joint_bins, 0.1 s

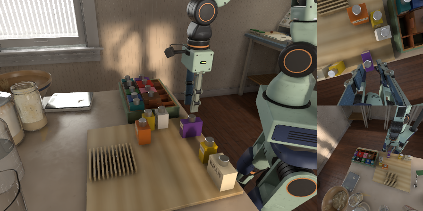R joints 22 6 45 131 -7 45 -2, 341 117 137, 1 -1 -100, 49 -87 1, 41. Torso joints 426. Base. Camera 291 762 480, 21 -85 -49, -97 -25 2

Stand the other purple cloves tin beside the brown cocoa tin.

126 130 128 130 126 125 132 76 128 128 128 128
